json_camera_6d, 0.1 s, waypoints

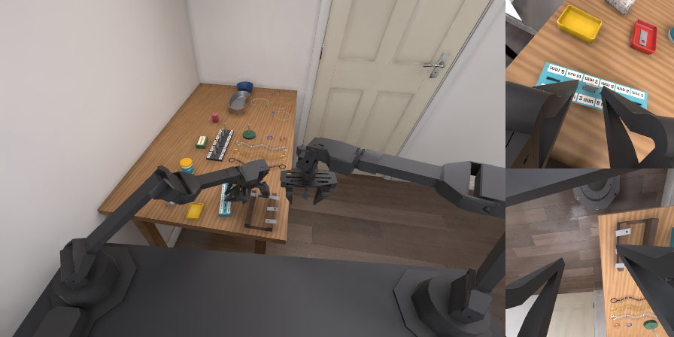R 153 97 672, 1 71 70, -100 -2 3, 66. L -99 110 867, -64 56 52, -5 -71 70, 30. Camera 730, 0 -71 -70
{"right": {"position": [0.153, 0.097, 0.672], "rotation": [-0.037, 0.699, -0.714, -0.999, -0.019, 0.033], "gripper": 0.066}, "left": {"position": [-0.099, 0.110, 0.867], "rotation": [-0.763, -0.425, -0.488, -0.055, -0.709, 0.703], "gripper": 0.030}}

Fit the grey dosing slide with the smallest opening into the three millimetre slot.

{"right": {"position": [0.153, 0.097, 0.673], "rotation": [-0.038, 0.698, -0.715, -0.999, -0.021, 0.032], "gripper": 0.066}, "left": {"position": [-0.098, 0.097, 0.855], "rotation": [-0.765, -0.418, -0.490, -0.053, -0.717, 0.695], "gripper": 0.030}}
